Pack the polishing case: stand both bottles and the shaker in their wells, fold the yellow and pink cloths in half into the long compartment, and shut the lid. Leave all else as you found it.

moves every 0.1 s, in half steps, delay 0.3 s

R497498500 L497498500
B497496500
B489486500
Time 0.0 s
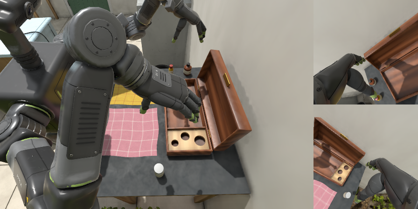C553 R506574305500600500600500503096t515488623i521606624m504606625r487607622l472604602e458579252 L530590405500600500400500498096t515512623i521394624m504394625r487393622l472396602e468597446

B479473500
B473464499
B472463499
B476469499
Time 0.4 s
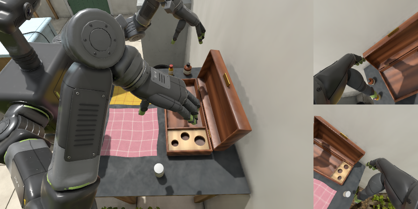C553 R502574302499600499600501503096t515488623i521606624m504606625r487607622l472604602e453579246 L527592402499600499400499497096t515512623i521394624m504394625r487393622l472396602e464597440

B486482500
hold
hold
hold
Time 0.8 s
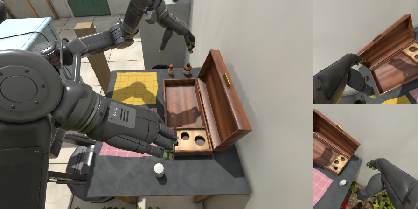C553 R490574284500600501600500502096t515488623i521606624m504606625r487607622l472604602e444579233 L515589384500600501400500498096t515512623i521394624m504394625r487393622l472396602e455597427

hold
hold
hold
hold
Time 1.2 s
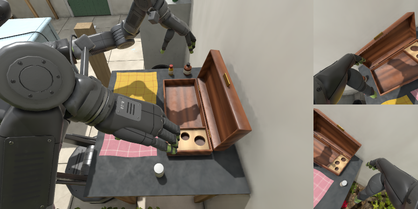C553 R493574288499600500600501502096t515488623i521606624m504606625r487607622l472604602e444579234 L518591388499600499400499498096t515512623i521394624m504394625r487393622l472396602e455597428

hold
hold
hold
hold
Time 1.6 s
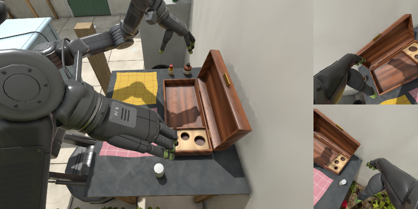C553 R492574286500600500600500502096t515488623i521606624m504606625r487607622l472604602e444579234 L517590386500600500400500498096t515512623i521394624m504394625r487393622l472396602e455597427

hold
Li501500500r500508501l500501501
Li502500500m501500500r500538496l502520507
Lm502500500r502563471l505552498
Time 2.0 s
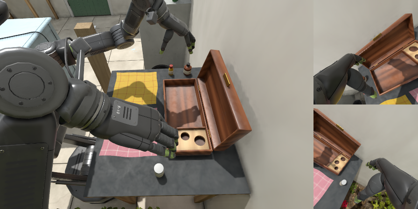C553 R492574287499600500600501502096t515488623i521606624m504606625r487607622l472604602e444579234 L517590387500600500400500498096t515512623i521394624m504394625r487393622l472396602e455597427

Li502500500r502555450l507563471
Lr502528451l505543452
Lr501505472
Ll500500481
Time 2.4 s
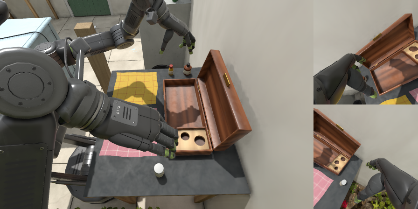C553 R492574287499600500600501502096t515488623i521606624m504606625r487607622l472604602e444579234 L517591387500600500400500498096t515512623i523395624m506394625r489455596l476447601e455597427

Lr500500497
Lr500500498
Ri501500500r500492501l500499501
Ri502500500m501500500r500462496l502480507
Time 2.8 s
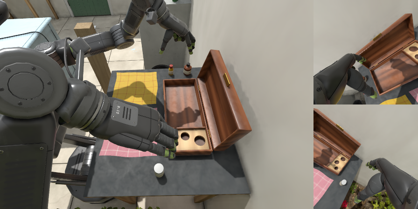C553 R492574287499600500600501502096t515488623i521606624m504606625r487607622l472604602e444579234 L517590387500600500400500498096t515512623i524395624m506394625r490460567l478461560e455597427

Rm502500500r502437471l505448498
Ri502500500r502445450l507437471
Rr502472451l505457452
Rr501495472
Rl500500481
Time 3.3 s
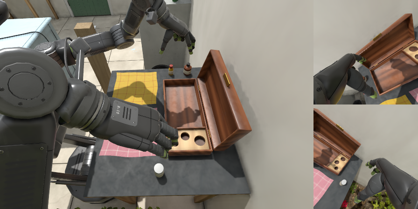C553 R492574287499600500600501502096t515488623i523605624m505606625r488554607l475567608e444579234 L517590387500600500400500498096t515512623i524395624m506394625r490460566l478462560e455597427

Rr500501497
Rr500500498 L502510513t500495501i500508501m500506500e494506513
L506532534501500498500t500489501i500514501m500511500e482512540
L512558557503500497500t500489501i500514501m500512500e473530556
